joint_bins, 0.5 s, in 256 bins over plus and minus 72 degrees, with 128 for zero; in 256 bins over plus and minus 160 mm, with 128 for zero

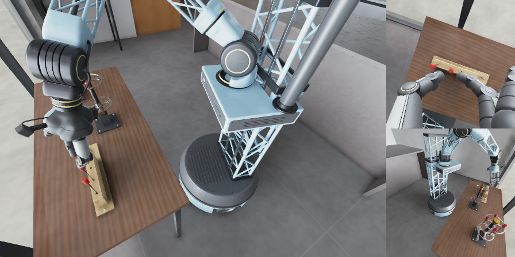R joints 32 51 76 117 108 -50 -44, 652 262 961, 25 17 -95, 56 -83 0, 28, tips 0 -27 175, 30 125 157, 0 24 178, -30 122 159. Torso joints 472. Base. Camera 396 605 1422, -18 -64 -75, -98 21 5

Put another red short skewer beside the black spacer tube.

126 129 126 127 126 129 129 48 128 128 128 128 128 128 128 128 128 128 128 128 128 128 128 128
